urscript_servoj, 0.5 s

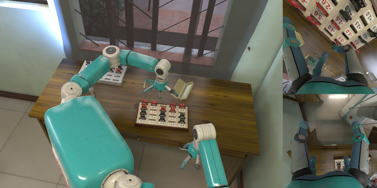R joints 75 71 -41 119 103 -108 -23, 397 -278 181, 0 0 -100, 0 100 0, 126, tips 0 -73 123, 72 0 123, 0 72 123, -72 0 123. L joints 91 47 -70 87 -86 92 -70, 525 167 107, 0 0 -100, -63 -77 0, 17, tips 0 15 123, 96 0 109, 0 -15 123, -96 0 108. Torso joints 301. Base. Camera -80 -592 1197, 35 56 -75, 85 -53 0
servoj([1.3093, 1.2385, -0.7240, 2.0801, 1.7972, -1.8825, -0.4027]) # right
rq_move(0) # right
set_thumb([0.000, -0.073, 0.123]) # right
set_index([0.072, 0.000, 0.123]) # right
set_middle([0.000, 0.072, 0.123]) # right
set_ring([-0.072, 0.000, 0.123]) # right
servoj([1.5808, 0.8217, -1.2260, 1.5196, -1.5049, 1.6107, -1.2299]) # left
rq_move(222) # left
set_thumb([0.000, 0.015, 0.123]) # left
set_index([0.096, 0.000, 0.109]) # left
set_middle([0.000, -0.015, 0.123]) # left
set_ring([-0.096, 0.000, 0.108]) # left
set_torso([0.301])
set_base([0.000, 0.000, 0.0000])

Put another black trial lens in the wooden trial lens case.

servoj([1.3092, 1.2384, -0.7243, 2.0802, 1.7964, -1.8826, -0.4028]) # right
servoj([1.4678, 1.1811, -1.1688, 1.7657, -1.4596, 1.6073, -1.3708]) # left
rq_move(221) # left
set_index([0.096, 0.000, 0.108]) # left
set_ring([-0.096, 0.000, 0.109]) # left
